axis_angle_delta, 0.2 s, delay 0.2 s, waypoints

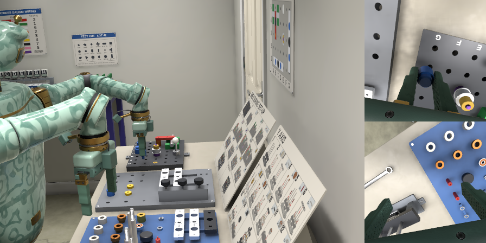R 447 -238 168, -1 0 -100, 17 99 0, 110. L 396 393 54, -1 -1 -100, -12 99 -1, 24. Base. Camera 785 -1147 599, -15 95 -27, 99 14 -6

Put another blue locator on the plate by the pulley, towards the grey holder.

right position: 0.0 -0.1 0.0
left position: 0.1 1.0 -1.3; rotation: 0.94 -0.15 -0.31 0.8; gripper: 0.0
